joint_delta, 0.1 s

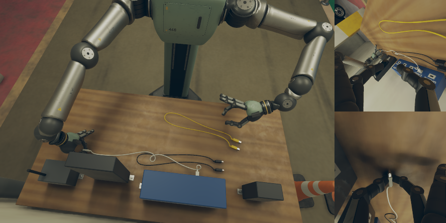R joints 89 27 -135 25 -62 54 -83, 666 -430 838, -1 25 -97, -100 -4 0, 2, tips 0 -11 144, 23 97 134, 0 9 146, -23 97 134. L joints 67 81 -77 111 -38 38 8, 491 231 989, 16 -86 -49, 63 47 -62, 27, tips 0 23 145, 23 -101 131, 0 -22 146, -23 -101 131. Torso joints 711. Base. Camera 876 -22 1724, -47 -2 -88, -10 99 2

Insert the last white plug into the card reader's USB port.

R541576625613416364464498t500526484i500493505m500459469r500492505 L497491504519505483512501t500500500i500498498r500498498 B500500500
